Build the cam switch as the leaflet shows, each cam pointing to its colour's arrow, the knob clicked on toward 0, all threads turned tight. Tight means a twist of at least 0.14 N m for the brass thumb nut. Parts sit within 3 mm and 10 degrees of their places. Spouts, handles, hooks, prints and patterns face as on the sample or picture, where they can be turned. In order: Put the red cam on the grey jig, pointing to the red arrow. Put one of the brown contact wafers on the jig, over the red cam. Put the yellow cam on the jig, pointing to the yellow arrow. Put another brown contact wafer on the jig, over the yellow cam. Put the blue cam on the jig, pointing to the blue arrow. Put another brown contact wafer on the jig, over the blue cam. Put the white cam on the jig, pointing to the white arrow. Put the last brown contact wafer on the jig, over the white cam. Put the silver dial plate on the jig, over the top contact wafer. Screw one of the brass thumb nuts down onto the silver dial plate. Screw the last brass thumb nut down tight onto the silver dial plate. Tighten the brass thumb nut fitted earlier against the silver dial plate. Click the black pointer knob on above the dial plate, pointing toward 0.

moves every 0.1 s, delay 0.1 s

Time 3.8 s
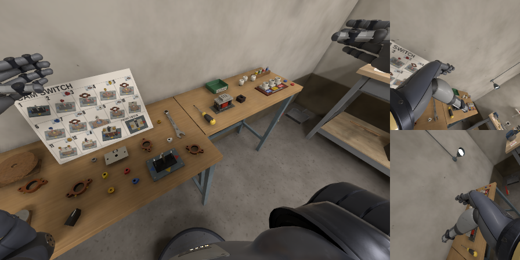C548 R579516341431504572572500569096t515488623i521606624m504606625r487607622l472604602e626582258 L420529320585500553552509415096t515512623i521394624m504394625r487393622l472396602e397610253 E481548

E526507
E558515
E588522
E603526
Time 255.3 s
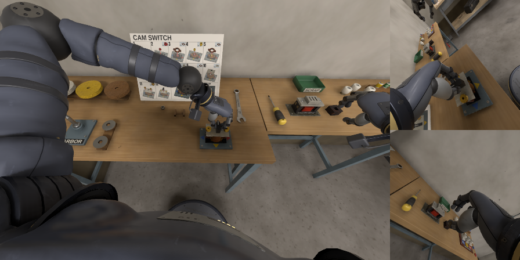C556 R619580326532582548496450587029t515524625i524569625m506569625r490540566l479539560e634549206 L521605330502600501400502502010t514465624i523441625m506440625r490457556l478459551e422528331 E514556

L500507500t507454472i496525488m498524486
L500509500
L499510500i495524489e502502501
L499511500e503501501
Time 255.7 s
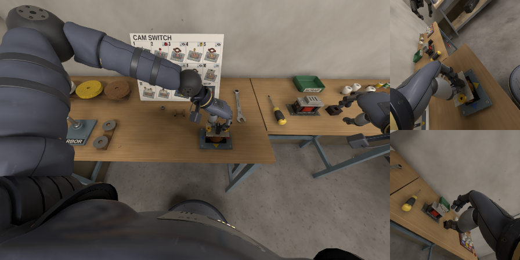C556 R619580326532582548496450587029t515524625i524569625m506569625r490540566l479539560e634549206 L521608330502600501400502502009t514465624i523441625m507441625r490457556l478459551e423529332 E514556

L499513501
L499515501t508454471i496524488
hold
L499514501
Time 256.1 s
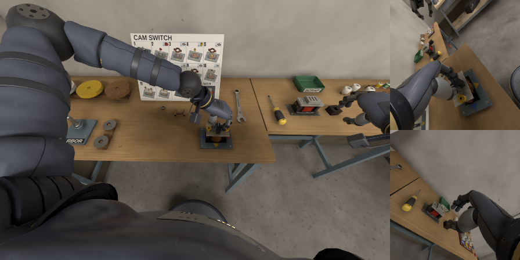C556 R619580326532582548496450587029t515524625i524569625m506569625r490540566l479539560e634549207 L521608331503600501400503502009t514465624i523442625m507441624r490457556l478459551e424529332 E514556

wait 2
L499512501
L499509501
L499505501
L499501501
L499499501
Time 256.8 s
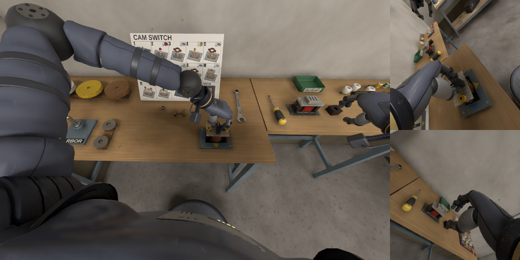C556 R619580326532582548496450587029t515524625i524569625m506569625r490540566l479539560e634549207 L521608331502600501400502501009t514465624i523442625m507441624r490457556l478459551e423528332 E514556

L499498501
hold
hold
hold
Lt503474489i498513495m499513494
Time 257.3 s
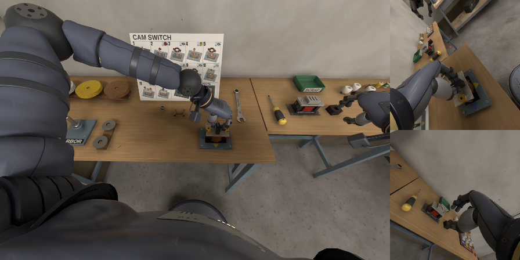C556 R619580326532582548496450587029t515524625i524569625m506569625r490540566l479539560e634549206 L521607330501600500400501502009t514465624i523441625m507441625r490457556l478459551e423528332 E514556

Lt500501500i500501500m500501500
Lt500501500i500499500m500499500
L499500500t500502500i499498500m500498500
Lt500503499i499497499m500497499
L500500500t500507499i500494499m499494499r500501502l500501501
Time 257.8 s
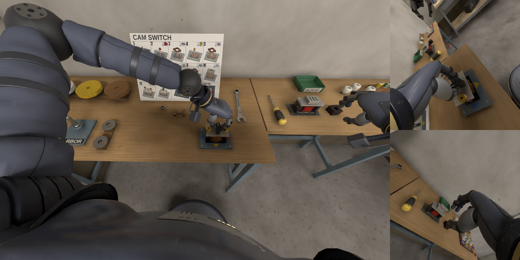C556 R619580326532582548496450587029t515524625i524569625m506569625r490540566l479539560e634549206 L521607330502600501400502502015t514468624i523438626m508438626r490457556l478459551e423528332 E514556

Lt500505500i500494500m499494500r500503503l501503503
Li500497501m499498501r500501505l501502505
Lt501500501r500501504
hold
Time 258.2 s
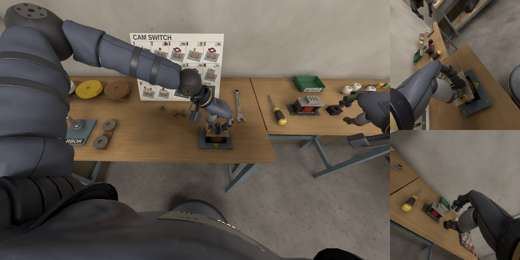C556 R619580326532582548496450587029t515524625i524569625m506569625r490540566l479539560e634549206 L521607330501600501400501502026t514473624i523433626m506433626r490459560l479461555e423528332 E514556

L499499500r500500502l500500502
L499492500r500500502
L499483500l500500502
L496476501502499500500r500500502e491487494
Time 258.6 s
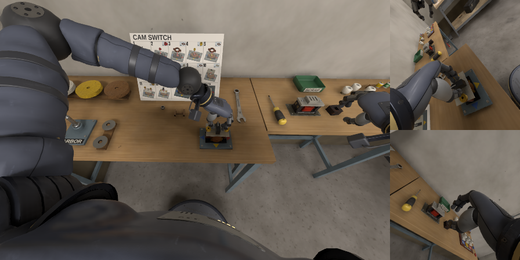C556 R619580326532582548496450587029t515524625i524569625m506569625r490540566l479539560e634549206 L521605330502600501400502502024t515473624i523433626m506433626r490459563l478461557e422528331 E514556

L488474504504498499500r500500502l501500502e484483490
L472476511507497499500e470486484
L457481518511496499500r500500502e456491477
L448488522513495499500r500501501e449499472
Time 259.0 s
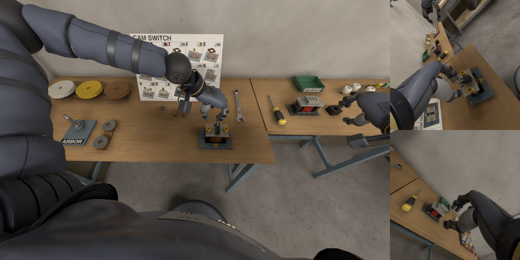C556 R618581326531582548496450587029t515524625i524569625m506569625r490540566l479539560e633549206 L512595334502600509400503498024t515473624i523433626m506433626r490459565l479461559e414522327 E514556

L445493524513495499500e448507469
L445497524513495499500
L446499523513495498500e448528462
L446501523513494498500e453532459
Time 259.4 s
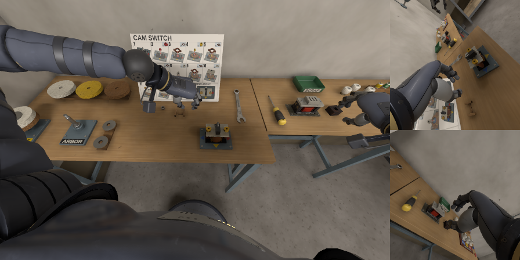C556 R619581326532582548496450587029t515524625i524569625m506569625r490540566l479539560e634549206 L489592345504596529401506491024t515473624i523433626m506433626r490460566l479461559e391525313 E514556

L445501524514494498500
L449502522513495498500
L454503520511496498500
L461503518509497499500
